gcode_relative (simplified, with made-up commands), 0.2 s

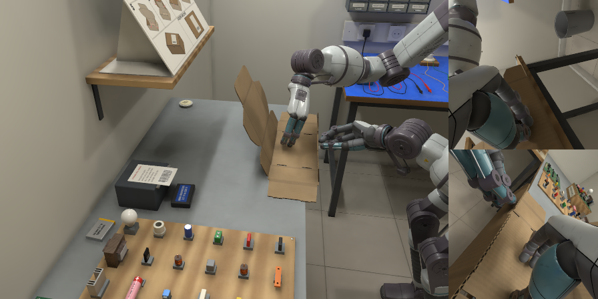R 592 -49 825, 24 1 -97, 4 100 2, 51, tips 21 22 154, 30 94 155, 6 94 154. L 479 35 854, 90 -4 -43, 4 100 -1, 0, tips 20 -50 152, 31 -64 155, 6 -64 154. Base. Camera 626 1035 1467, 14 -82 -55, -99 -17 -1

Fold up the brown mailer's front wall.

T1 G91 G1 X0.0 Y0.0 Z0.0 A0.0 B0.0 C0.0 S55.4
T1 M100 (thumb) 0.0 -0.3 -0.9
T2 G91 G1 X-14.3 Y1.3 Z-8.9 A0.1 B-5.2 C0.0 S0.0
T2 M100 (thumb) 0.7 -1.2 0.1
